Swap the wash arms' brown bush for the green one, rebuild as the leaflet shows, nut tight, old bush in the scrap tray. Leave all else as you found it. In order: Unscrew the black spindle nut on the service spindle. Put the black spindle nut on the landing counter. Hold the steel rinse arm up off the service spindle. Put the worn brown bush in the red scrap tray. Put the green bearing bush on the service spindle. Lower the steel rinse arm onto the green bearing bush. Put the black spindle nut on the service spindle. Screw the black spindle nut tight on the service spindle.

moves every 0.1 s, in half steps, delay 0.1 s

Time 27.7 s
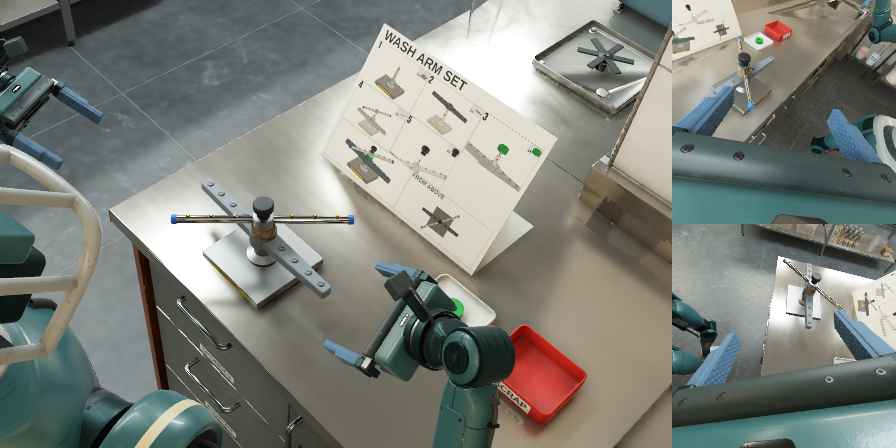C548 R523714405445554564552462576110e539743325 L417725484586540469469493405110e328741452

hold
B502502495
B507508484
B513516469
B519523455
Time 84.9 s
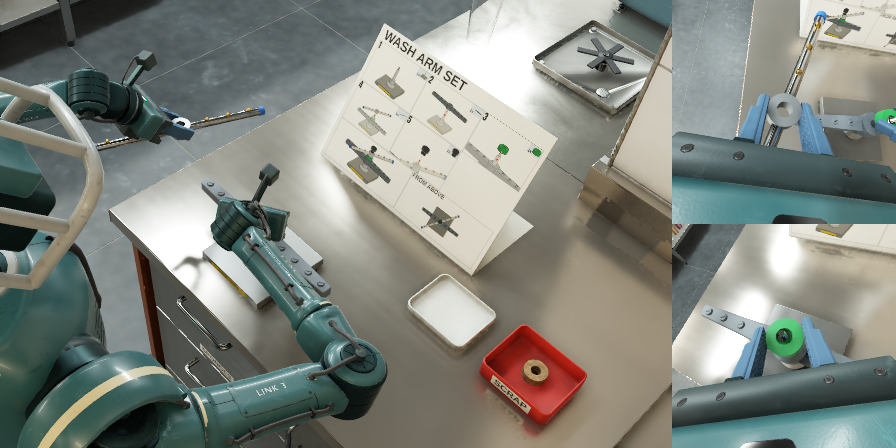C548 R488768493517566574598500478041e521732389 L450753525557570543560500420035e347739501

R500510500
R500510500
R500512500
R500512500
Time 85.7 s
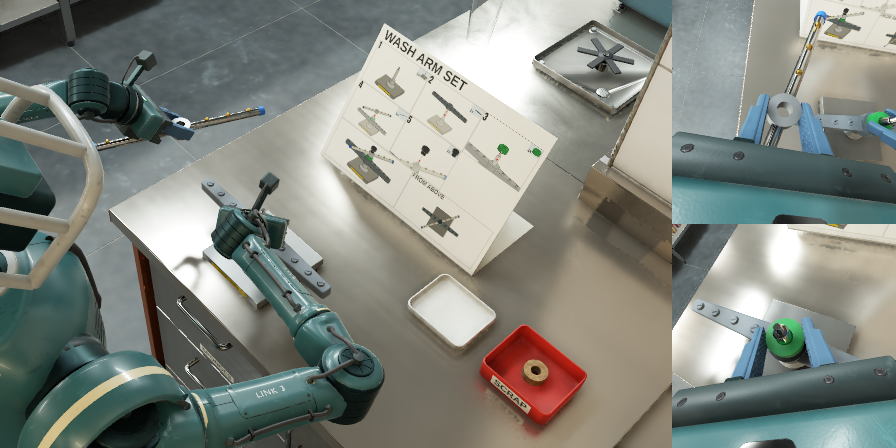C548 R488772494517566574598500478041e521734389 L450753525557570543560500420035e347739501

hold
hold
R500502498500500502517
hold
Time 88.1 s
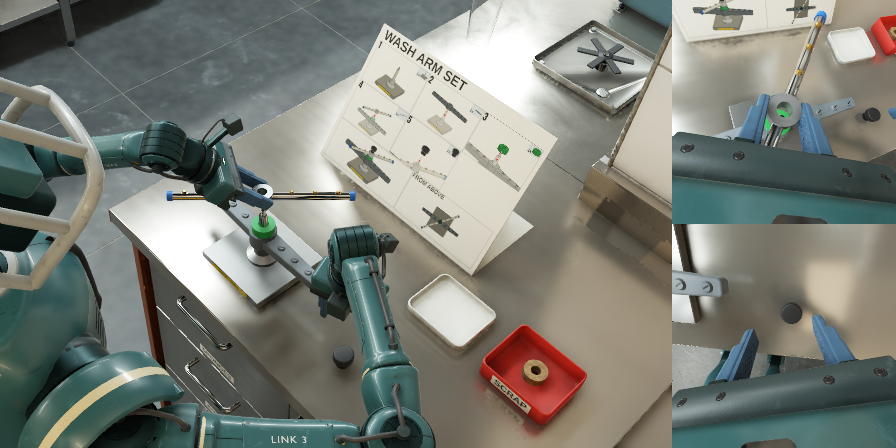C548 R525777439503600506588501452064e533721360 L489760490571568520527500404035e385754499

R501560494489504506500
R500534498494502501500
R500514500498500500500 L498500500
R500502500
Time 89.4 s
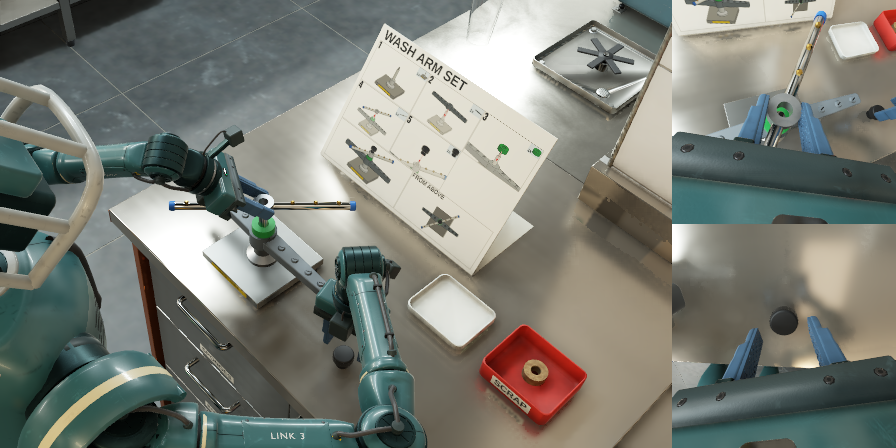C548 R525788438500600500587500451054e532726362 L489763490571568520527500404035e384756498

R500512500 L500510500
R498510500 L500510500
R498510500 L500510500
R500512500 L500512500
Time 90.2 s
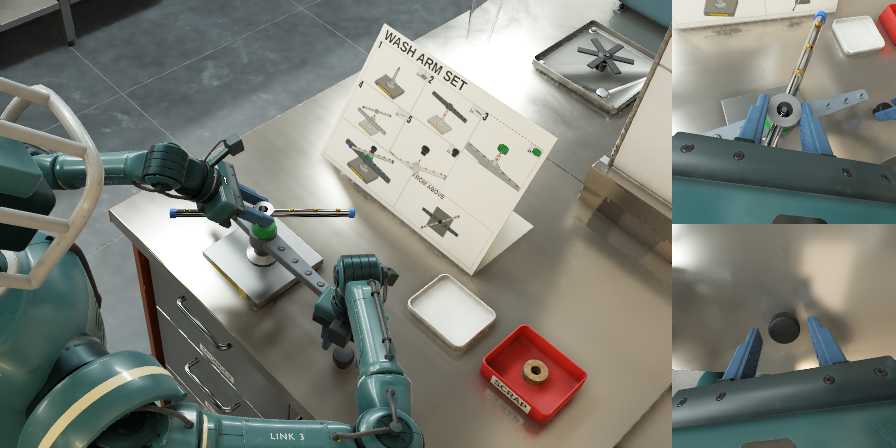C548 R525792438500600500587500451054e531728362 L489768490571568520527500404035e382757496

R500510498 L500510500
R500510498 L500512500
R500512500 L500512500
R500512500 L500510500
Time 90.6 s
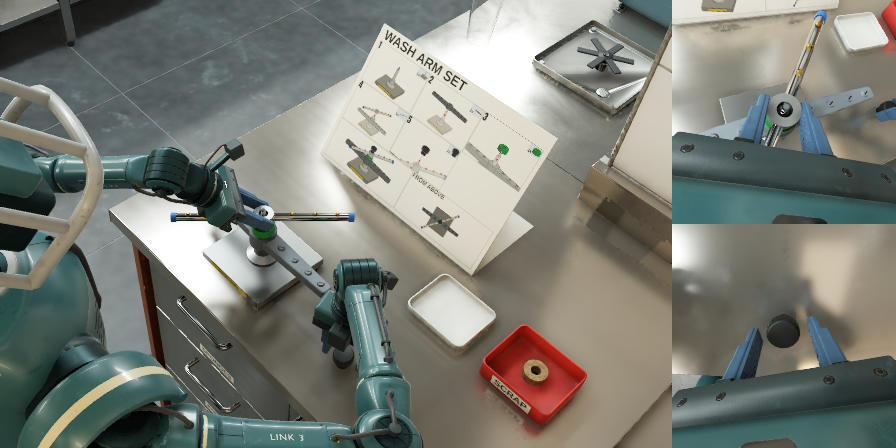C548 R525794438500600500587500451054e531729362 L489771490571568520527500404035e382758496

R500510500 L500510500500502500500
R500506500
hold
hold
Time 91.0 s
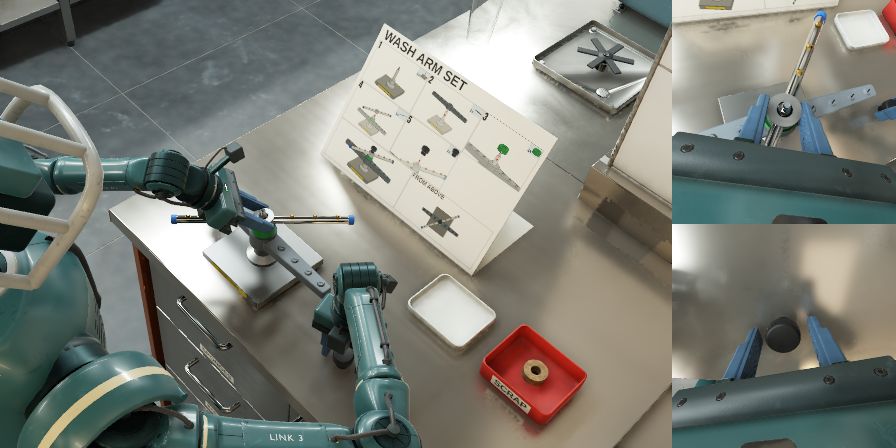C548 R525796438500600500587500451054e531730363 L489772490571568519526500403035e381759496

L500500500
hold
hold
hold
R500500500500500500468 L500500500500500500521
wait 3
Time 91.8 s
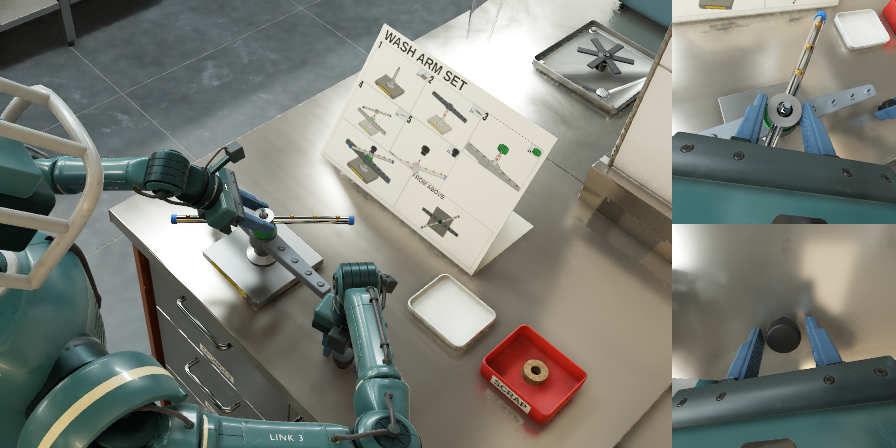C548 R525796438500600500587500451040e531730363 L489772490571568519526500403048e381759496

hold
hold
hold
R500486500 L492490499
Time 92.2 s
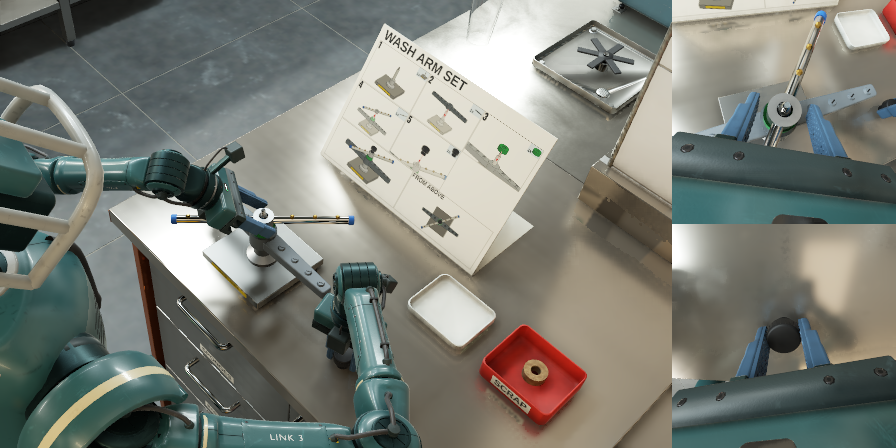C548 R525796438500600500587500451034e531730363 L489772490571568519526500403056e381759496

R500464500500498500500 L483472495
R500434502500494500500 L466450496500498500500
R500412500500492500500 L451434500500496500500
R500396502500490500500 L436438517500490502500
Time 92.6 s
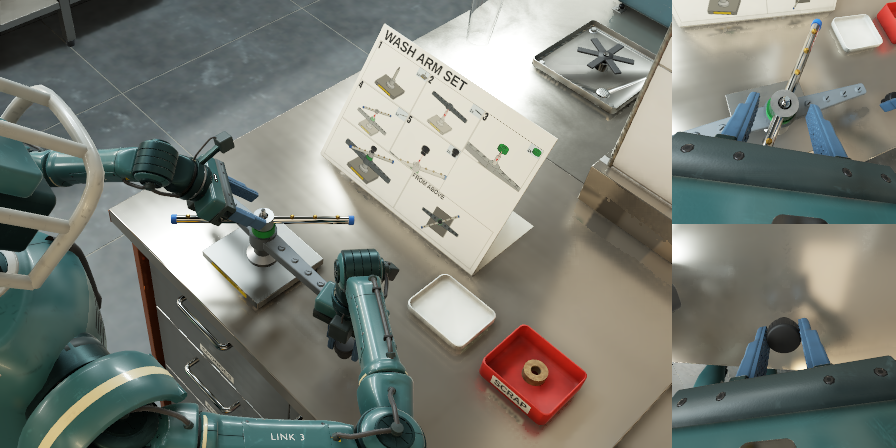C548 R525783438500600500589500454034e532725362 L482762489571568520528500404056e378755498

R497392506500490500500 L425454546498482502500
R486396520500488500500 L419468565498476502500
R473406538498486500500e498452546 L418476571500474502500
R459428558498484500500 L418478573500472502500e422462506
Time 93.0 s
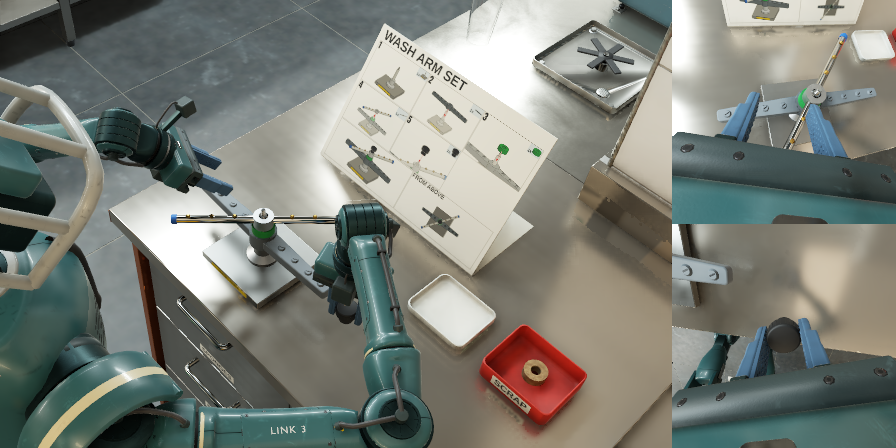C548 R523763441500600500592500461034e533718364 L467754499567569529541500409056e368750501

R448454574500484500500e479480584 L418476573498472502500
R440476585502484500500e472492589 L420476571500474500500
R436494586500484500500 L423480568500476502500
R435494590500482500500 L435480558500480502500
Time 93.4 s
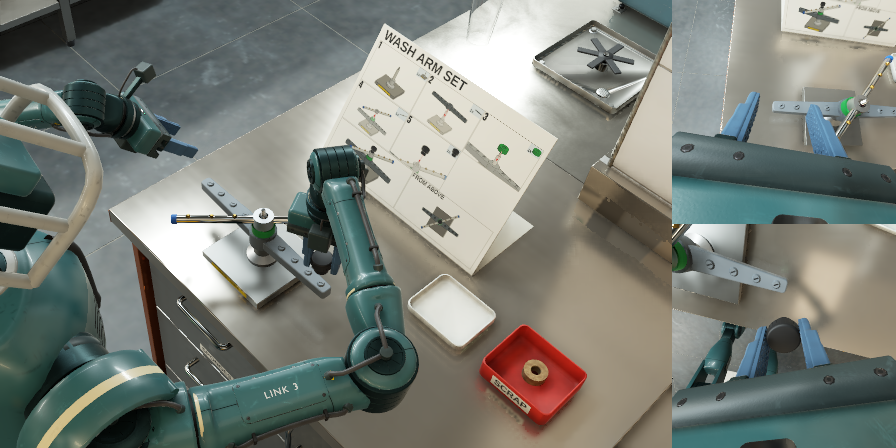C548 R511754457500600500596500473034e529712381 L450749515559569542558500419056e351741502

R435494590502484500500 L450484544500484502500
R438494588502484500500 L471494525500490500500
R438496588502484500500 L490496508
R441500583502486498500 L498500502
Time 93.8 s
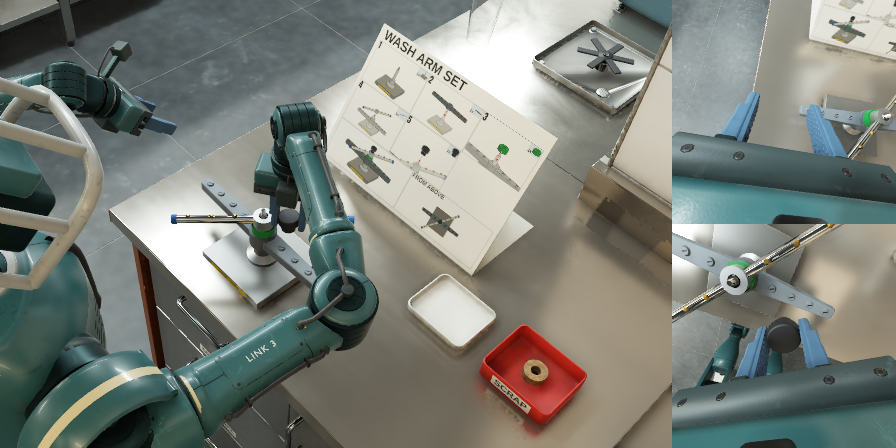C548 R495753479499600499599500487034e513710406 L441746523554570547566500425056e340733500

R451508571502488498500
R467520549502490500500e453500536
R483534525e479508517
R497530508
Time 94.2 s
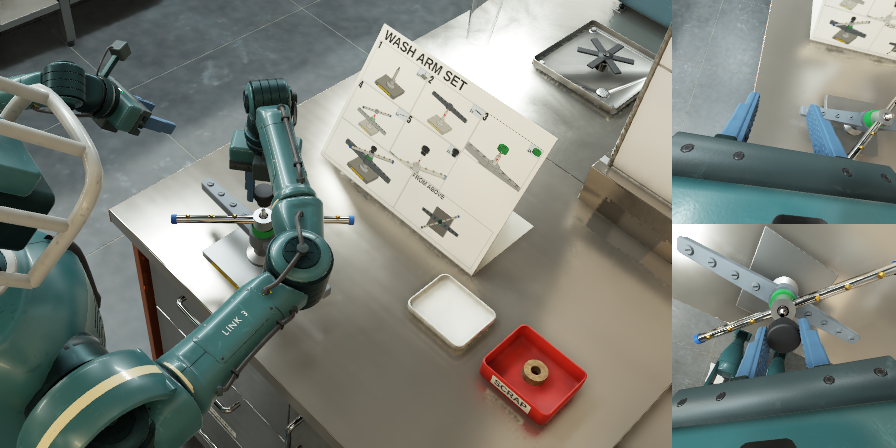C548 R486757490500600499600500494034e502710416 L440746523554570547566500425056e340733500

R500514502
hold
R500500500
hold
R502502500
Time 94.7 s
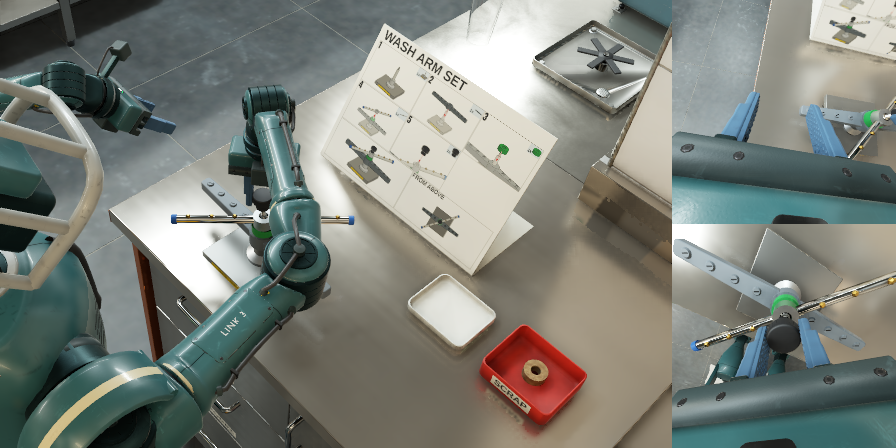C548 R486759490500600500600500494034e502711416 L441746523554570547566500425056e340733500

R500506500
R500510500
R500512500
R500512500
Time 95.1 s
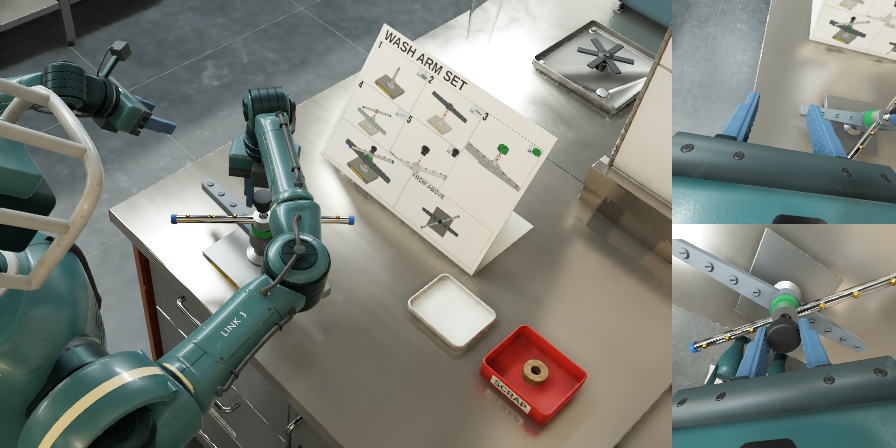C548 R487760490500600500600500494034e502712416 L441746523554570547566500425056e340733500

R500510498
R500510498
R500510500
hold
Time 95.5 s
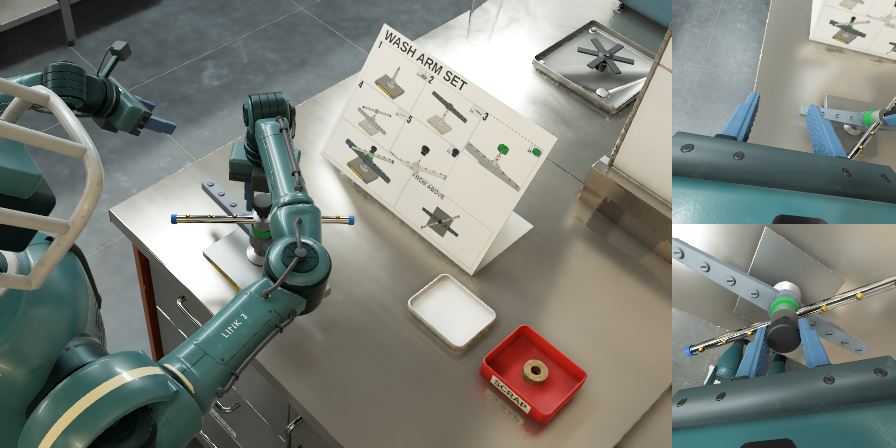C548 R487763490500600500600500494034e502713416 L441746523554570547566500425056e340733500

hold
R498504500500546500500
R498504500498590500500
R498504500498608502500
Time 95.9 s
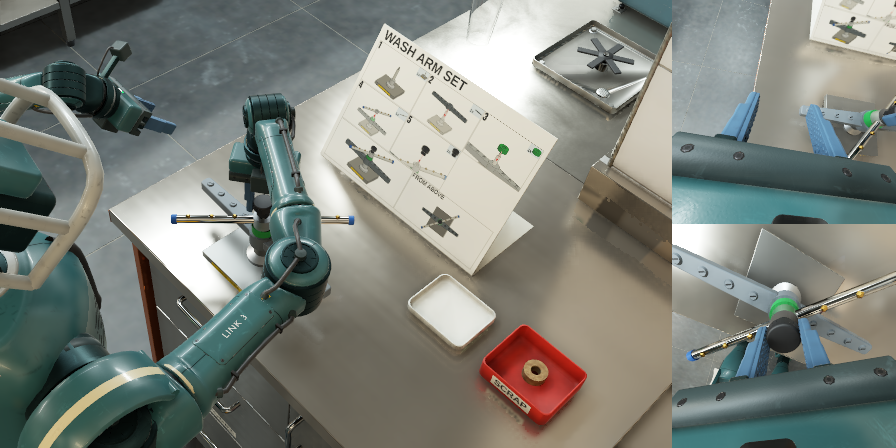C548 R487763490500600500596500471034e502714416 L441746523554570547566500425056e340733500

R498504498498610502500e502500498
R498504498498608502500
R498504498496608501500
R500504498496610501500
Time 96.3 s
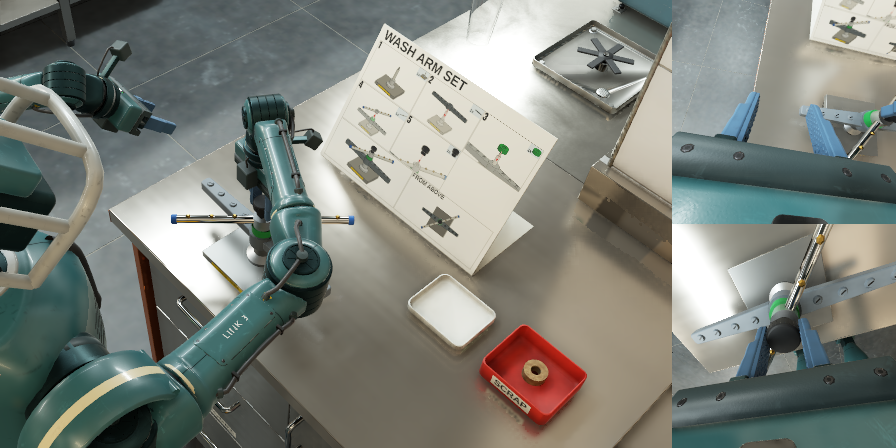C548 R487763490500600501554501416034e503714415 L441746523554570547566500425056e340733500

R500504498496610501500
R500504498496610501500e498500502
R500504498496610501500
R500504498495608503500
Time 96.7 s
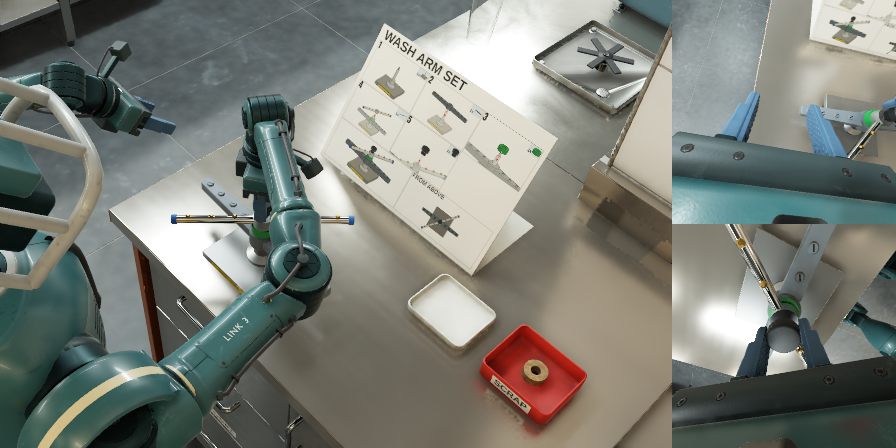C548 R487763490501600502465502406034e503715415 L441746523554570547566500425056e340733500

R498504498495608503500
R498504498493610503500
R498504498495610505500e495502505
R498504498495610505500
